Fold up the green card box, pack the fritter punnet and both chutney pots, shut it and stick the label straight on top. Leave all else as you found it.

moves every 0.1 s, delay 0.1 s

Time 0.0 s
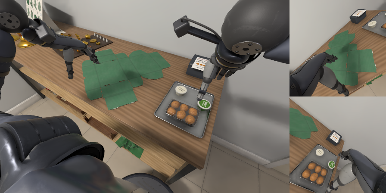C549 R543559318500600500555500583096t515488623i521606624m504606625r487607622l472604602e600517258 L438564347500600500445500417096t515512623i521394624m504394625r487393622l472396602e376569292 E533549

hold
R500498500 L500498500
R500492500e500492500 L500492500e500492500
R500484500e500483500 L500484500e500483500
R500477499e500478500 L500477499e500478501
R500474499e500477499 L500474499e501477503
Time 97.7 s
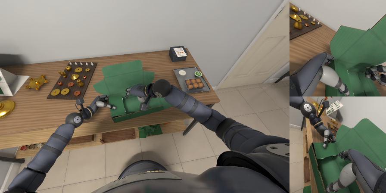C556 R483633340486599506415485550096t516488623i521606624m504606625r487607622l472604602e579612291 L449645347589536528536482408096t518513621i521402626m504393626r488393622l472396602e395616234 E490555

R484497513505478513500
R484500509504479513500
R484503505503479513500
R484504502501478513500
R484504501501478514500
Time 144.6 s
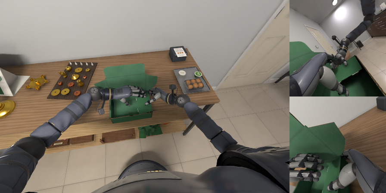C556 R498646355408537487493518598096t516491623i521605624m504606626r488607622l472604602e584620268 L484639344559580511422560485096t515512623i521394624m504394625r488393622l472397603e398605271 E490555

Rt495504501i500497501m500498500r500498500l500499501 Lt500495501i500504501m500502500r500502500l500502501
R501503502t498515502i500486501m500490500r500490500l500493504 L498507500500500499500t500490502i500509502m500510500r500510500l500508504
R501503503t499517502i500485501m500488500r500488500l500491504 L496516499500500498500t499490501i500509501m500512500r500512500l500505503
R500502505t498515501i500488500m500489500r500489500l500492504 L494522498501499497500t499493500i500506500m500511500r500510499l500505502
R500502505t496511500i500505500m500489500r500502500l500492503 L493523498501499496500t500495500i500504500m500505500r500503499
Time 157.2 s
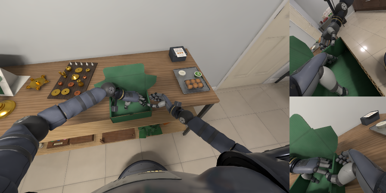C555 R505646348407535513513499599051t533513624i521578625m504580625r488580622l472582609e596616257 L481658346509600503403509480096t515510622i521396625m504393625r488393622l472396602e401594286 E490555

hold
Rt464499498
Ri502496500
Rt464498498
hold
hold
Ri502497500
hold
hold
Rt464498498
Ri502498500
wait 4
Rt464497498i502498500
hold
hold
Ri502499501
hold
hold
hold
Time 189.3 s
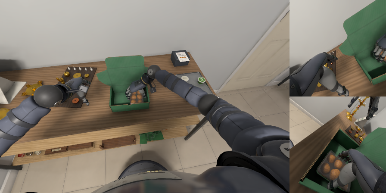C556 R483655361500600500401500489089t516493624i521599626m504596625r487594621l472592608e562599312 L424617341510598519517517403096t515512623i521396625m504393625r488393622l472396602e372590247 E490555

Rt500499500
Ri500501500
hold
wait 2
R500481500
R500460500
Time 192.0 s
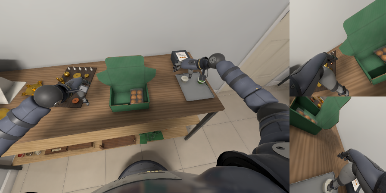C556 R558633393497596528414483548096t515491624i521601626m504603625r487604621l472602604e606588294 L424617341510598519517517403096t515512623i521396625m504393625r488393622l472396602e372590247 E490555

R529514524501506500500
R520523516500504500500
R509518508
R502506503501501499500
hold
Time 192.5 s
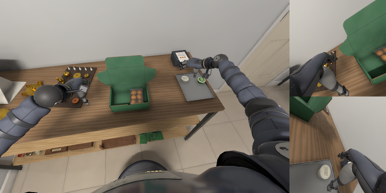C556 R570640403499596529418482554096t515491624i521601626m504603625r487604621l472602604e599589300 L424617341510598519517517403096t515512623i521396625m504393625r488393622l472396602e372590246 E490555

hold
hold
hold
hold
Ri499502499m500492500r500497500
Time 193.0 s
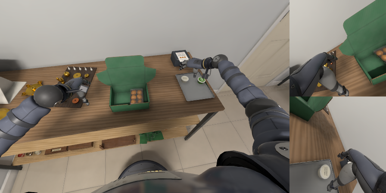C556 R570640403500596530418483555096t515491624i521601626m504603625r487604621l472602604e600589300 L424617341510598519517517403096t515512623i521396625m504393625r488393622l472396602e372590246 E490555

Rt500498500i497503499m500466492r500476499l501490504
Rt500497499i495504498m501446469r501447482l504461503
Ri495505498m502452453r503443457l507440482
Rm502475459r502464450l506450457
Rm501493478r502487466l503476455
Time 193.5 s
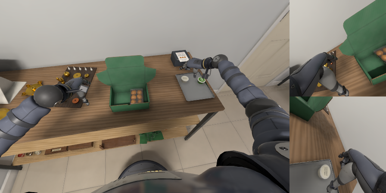C556 R570640403500596530418483555071t515489623i516603625m505546588r489545593l477550599e600589300 L424617341510598519517517403096t515512623i521396625m504393625r488393622l472396602e372590247 E490555

Rm501499492l501497475
Rr500500497l500501490
Rr500500498l500501497
Rr500500498
Rr500500498l500500499
Rr500500498
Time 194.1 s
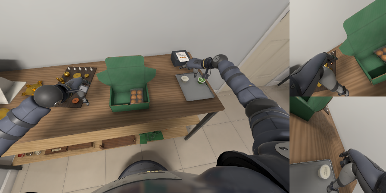C556 R570640403500596530418483555071t515488623i515605624m506544574r490540568l478539560e600589300 L424617341510598519517517403096t515512623i521396625m504393625r488393622l472396602e372590247 E490555

Rr500500498
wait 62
R500519500t500513501i500492501
R500538499t500516501i500489501
R499540499t500515501i500488501
R500529500t500502501i500496501
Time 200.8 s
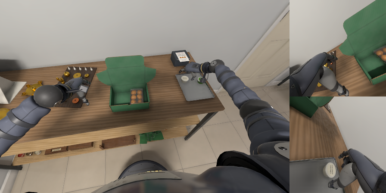C556 R570650402499596529418483555054t515501624i515596625m506544574r490540567l479539560e596592300 L424617341510598519517517403096t515512623i521396625m504393625r488393622l472396602e372590247 E490555

R500516499t500507501i500490501m500500499r500501498l500500498
Rt500503500i500499500m499500500r500500499l501500500
R500501499500499500500t500509499i500495500m500500499r500500499l500500499
Rt501510499i500494500m500500497r500500497l501501498
Rt501511499i501490500l501500497
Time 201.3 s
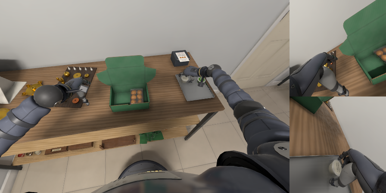C556 R570656402499596529418483554042t515509625i515589626m506544573r490540565l479539559e593595301 L424617341510598519517518403096t515512623i521396625m504393625r488393622l472396602e372590247 E490555

Rt500494500i500501499m500500502r500500501l500500501
Rm500500503r500500502l500500502
R500499500t500491500l500500502
R500499500t500495500r500500501l500500501
Rt500499500
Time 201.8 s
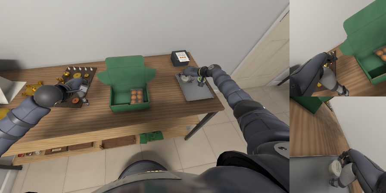C556 R570656402499596530418483554045t515505624i515588625m506544574r490540565l479539559e592595301 L424617341510598519517517403096t515512623i521396625m504393625r488393622l472396602e372590247 E490555

hold
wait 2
Rt500505500i500493500
hold
Ri500494500
Rt500504500i500494500
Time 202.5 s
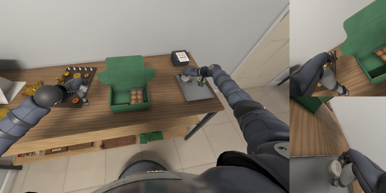C556 R570656402499596529418483554039t515509624i515582625m506544574r490540566l478539559e593595301 L424617341510598519517517403096t515512623i521396625m504393625r488393622l472396602e372590247 E490555

Rt500504500i500495500
Ri500495500
Rt500504500i500495500
Rt500504500
Rt500502500i500499500
Rt501506500i501495500m500500498r500500498l501500499
Rt501508499i501492499m500500497r500500497l501500497
Rm500500497
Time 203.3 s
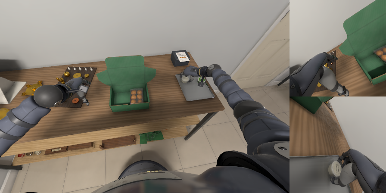C556 R570656402499596529418483554032t515513625i515576625m506544574r490540566l478539559e593595301 L424617341510598519517517403096t515512623i521396625m504393625r488393622l472396602e372590247 E490555

Rt501509499i501491499m500500497r500500497l501500497
Rt500509499m500500497r500500497l501500498
Rm500500497l501500498
Rm500500497r500500497l500500498
hold
Rt501509499m500500497r500501497l500500498
hold
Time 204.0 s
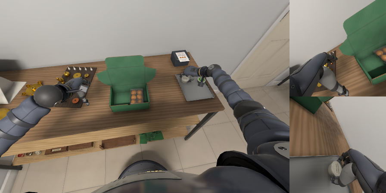C556 R570656402499596529418483554030t515515624i516575625m506544566r490540558l479539553e593595301 L424617341510598519517517403096t515512623i521396625m504393625r488393622l472396602e372590247 E490555

Rm500500497l500501498
hold
Rm500501498r500501499
hold
Rl500501499
Rr499501499
hold
R501498500
R500489500
R500476500
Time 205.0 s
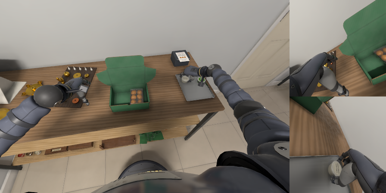C556 R570655402499596529418483554030t515515624i516575625m506545563r490542556l478541551e593595301 L424617341510598519517517403096t515512623i521396625m504393625r488393622l472396602e372590246 E490555

R500461499e520485496
R497454496500499500500
R485463487500496500500
R473477478500493500500
R464488471500490500500
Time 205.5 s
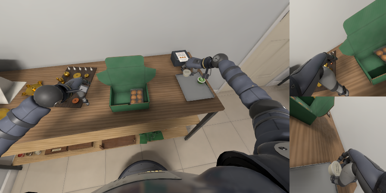C556 R565636399498595530415483551030t515515624i516575625m506545563r490542556l478541551e602589298 L424617341510598519517517403096t515512623i521396625m504393625r488393622l472396602e372590247 E490555

R460493468500489501500
R459496466499488501500
R458495466499488500500
R458495466500488500500
R459495466500488500500e502500497
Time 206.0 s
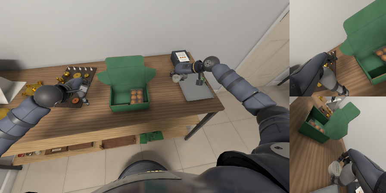C556 R543633381492596529407483532030t515515624i516575625m506545563r490542556l478541551e606590293 L424617341510598519517517403096t515512623i521396625m504393625r488393622l472396602e372590247 E490555

R459495466499488501500
R459494468500489501500
R457496469500489500500
R455496474500489500500
R451498485499491501500
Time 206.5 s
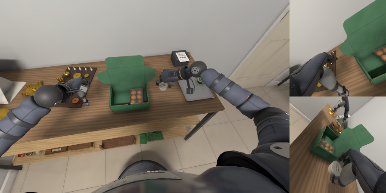C556 R520631363486596526402483511030t515515624i516575625m506545563r490542556l478541551e605592292 L424617341510598519517517403096t515512623i521396625m504393625r488393622l472396602e372590247 E490555

R448500496499493500500
R446500500500494500500
R446500501500494500500
R446501500500493500500
R446500499500493501500
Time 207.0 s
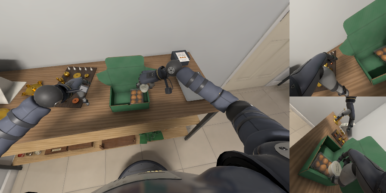C556 R492631361483596523401483498030t515515624i516575625m506545563r490542556l478541551e587598303 L424617341510598519517517403096t515512623i521396625m504393625r488393622l472396602e372590246 E490555

R446500499500494501500
R447502502501495500500
R451510509501496500500
R459514512
R477509508
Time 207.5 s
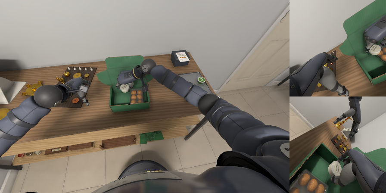C556 R464634363481596522402483488030t515515624i516575625m506545563r490542556l478541551e562599312 L424617341510598519517517403096t515512623i521396625m504393625r488393622l472396602e372590247 E490555

hold
R502500500
hold
hold
hold
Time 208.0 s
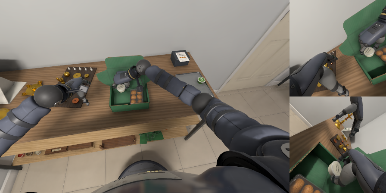C556 R460635364480596522402482489030t515515624i516575625m506545563r490542556l478541551e556599313 L424617341510598519517517403096t515512623i521396625m504393625r488393622l472396602e372590247 E490555

hold
R500515500
R500530500
R499537500
R499535500
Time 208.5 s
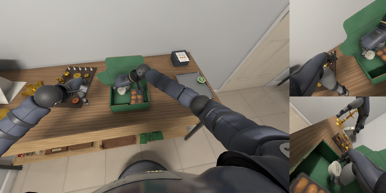C556 R460643365480596522402482489030t515515624i516575625m506545563r490542556l478541551e555601311 L424617341510598519517517403096t515512623i521396625m504393625r488393622l472396602e372590247 E490555

R500531500
R501525500
R501514500
Rt502508499i500490498r500501499l500501500
hold
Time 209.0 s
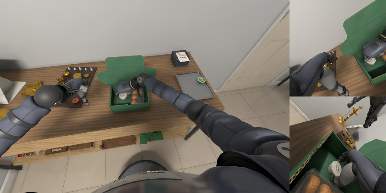C556 R460656365480596522402482489030t515515624i516575625m506545563r490542556l478541551e551604308 L424617341510598519517517403096t515512623i521396625m504393625r488393622l472396602e372590247 E490555

hold
hold
Rt500509500i501492499
Rt500504500i501496500
Rt500499500i500501500
Rt500498500i500501500
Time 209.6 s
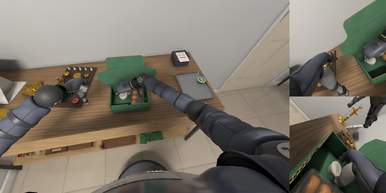C556 R460656365480596522402483489031t516514624i515575625m506545563r490543556l478542551e551605308 L424617341510598519517517403096t515512623i521396625m504393625r488393622l472396602e372590247 E490555

Rt500497500i500502500
Rt500496500i500503500
Rt500493500i500508500m500499503r500498502l501499502
Rt499493500m500499507r500499503l500499503
Rm500498507r500498507l500499504
Rt499496500m500500506l501498506
Rm500500505
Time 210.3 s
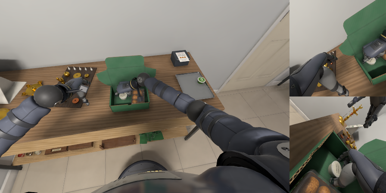C556 R460656365480596522402483489042t515506625i515584625m506543569r490541559l478541553e551605308 L424617341510598519517517403096t515512623i521396625m504393625r488393622l472396602e372590247 E490555

Rt499499499r500500502l501499502
Rr500500502l500500502
Rr500500502
Rt500501500r500500502
Rr500500502
hold
Rt500502500
Rt500503500
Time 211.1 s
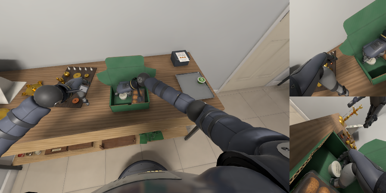C556 R460656365480596522402482489042t515507624i515584625m506543574r490540566l478540559e551605308 L424617341510598519517517403096t515512623i521396625m504393625r488393622l472396602e372590246 E490555

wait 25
R500496500t500500501
R500477500t500496500i500504500
R500455500e513486512
R500445500
R505449499499501500500
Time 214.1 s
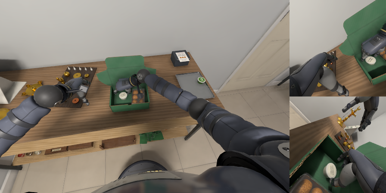C556 R460646365480595522402482489044t515506624i515587625m506543574r490540566l478540559e554602310 L424617341511598519517517403096t515512623i521396625m504393625r488393622l472396602e372590246 E490555

R524467498497507500500
R544486496494514500500
R555497495493517501500
R556498495493518501500
R555498495493518501500
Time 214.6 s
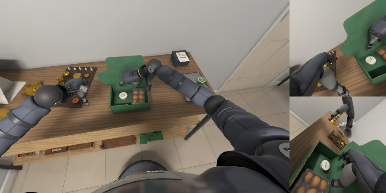C556 R476631363483597519402482507046t515505624i515588625m506543574r490540566l478540559e571599309 L424618341511598519517517403096t515512623i521396625m504393625r488393622l472396602e372590246 E490555

R554498495493517500500
R554497496493517500500
R554497496493517500500
R555498496493517500500
R554498498494517500500
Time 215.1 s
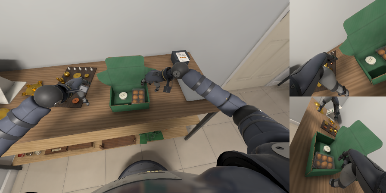C556 R506630360487599512410484541046t515505624i515588625m506543574r490540566l478540559e595598297 L424618341511598519517517403096t515512623i521396625m504393625r488393622l472396602e372590246 E490555

R552500508497515501500
R550502519499513501500
R549503525500512500500
R549503526500512500500
R549503525500512500500
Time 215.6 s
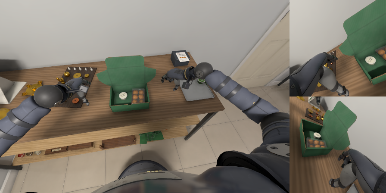C556 R534630366489599510425485564046t515505624i515588625m506543574r490540566l478540559e609591287 L424617341510598519517517403096t515512623i521396625m504393625r488393622l472396602e372590247 E490555

R549503524501512500500
R549502524501512500500
R549502524501513500500
R548503525500513500500
R549503525500512500500
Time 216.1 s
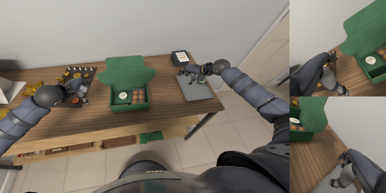C556 R561631380490599513442484580046t515505624i515588625m506543574r490540566l478540559e614586284 L424617341510598519517517403096t515512623i521396625m504393625r488393622l472396602e372590247 E490555

R549503525501512500500
R549503524501513500500
R548503524501512500500
R546504524501512499500
R538514519501510499500
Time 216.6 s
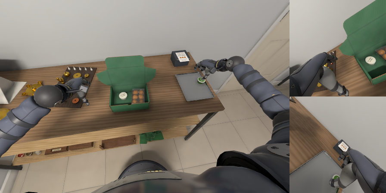C556 R587633394493599515462483591046t515505624i515588625m506543574r490540566l478540559e613586287 L424617341510598519517517403096t515512623i521396625m504393625r488393622l472396602e372590247 E490555

R527522513501507500500
R513517507
R504507502500501499500
hold
hold
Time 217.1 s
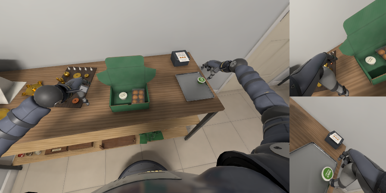C556 R600640400494598516472483594046t515505624i515588625m506543574r490540566l478540559e608588291 L424618341510598519517517403096t515512623i521396625m504393625r488393622l472396602e372590246 E490555

hold
hold
hold
hold
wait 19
R499519499
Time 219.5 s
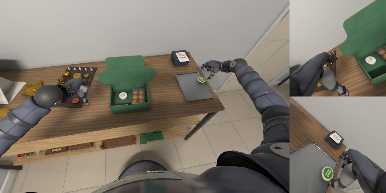C556 R600640400495598517472483594046t515505624i515588625m506543574r490540566l478540559e609588291 L424618341510598519517517403096t515512623i521396625m504393625r488393622l472396602e372590246 E490555

R499538498
R499540498
R500529500
R500515500
hold
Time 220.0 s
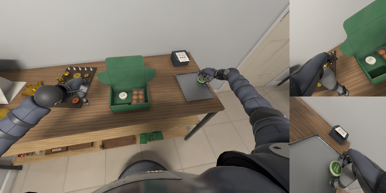C556 R599656399495599516472483594046t515505624i515588625m506543574r490540566l478540559e603593293 L424618341510598519517517403096t515512623i521396625m504393625r488393622l472396602e372590246 E490555

R500500499
hold
Rt500503500i500498500
Rt500506500i500495500
Rt500506500
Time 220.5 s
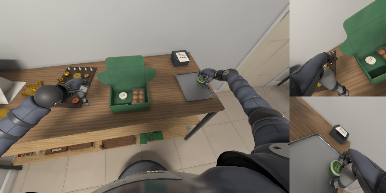C556 R599656399495599517472483594044t515506624i515587625m506543574r490540566l478540559e602594293 L424618341510598519517517403096t515512623i521396625m504393625r488393622l472396602e372590246 E490555

Rt500505500i500495500
Rt500505500i500495500
Ri500495500
Rt500504500i500495500
Rt500503500i500495500
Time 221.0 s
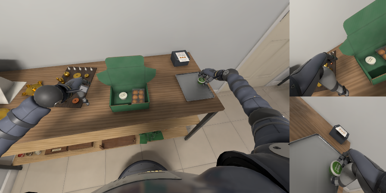C556 R599656399495598517472483594033t514514624i515580625m506543574r490540566l478540559e602594293 L424618341510598519517517403096t515512623i521396625m504393625r488393622l472396602e372590246 E490555

Rt500504500i500495500
Rt501502500i501497500
Rt501507499i501494499m500500498r500500498l501500499
Rt501508499i501492499m500500497r500500497l501500497
Rt501510499i501491499m500500497
Rm500500497r500500497
Rm500500497r500500497l500500498
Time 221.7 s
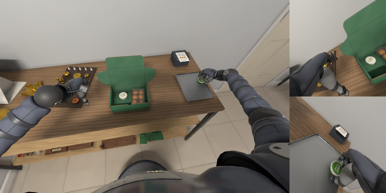C556 R599656399495599517472483594029t515516624i515576625m506543571r490540564l479540557e602594293 L424618341510598519517517403096t515512623i521396625m504393625r488393622l472396602e372590246 E490555

Rm500500497l500500498
Rm500500497r500500497l500501498
hold
Rm500500497r500501497l500501498
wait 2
Rm500501498r500501498l500501498
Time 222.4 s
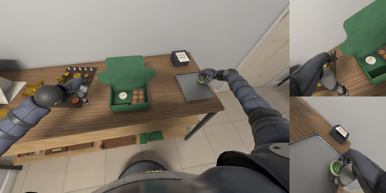C556 R599656399495598517472483594029t515516624i515576625m506544565r490541558l478541553e602594293 L424618341510598519517517403096t515512623i521396625m504393625r488393622l472396602e372590246 E490555

hold
hold
Rm500501499r500501499
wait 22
R500490500
R500478501e513489497
R500463500
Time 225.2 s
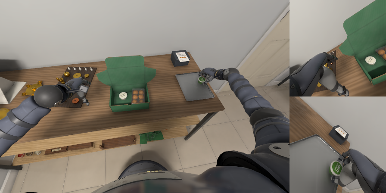C556 R599653399495598517472483594029t515516624i515576625m506545563r490542556l478542551e603593292 L424618341510598519517517403096t515512623i521396625m504393625r488393622l472396602e372590246 E490555

R498454498
R486461492500495500500
R471475486500490500500
R460488481500486501500
R455494478500484501500
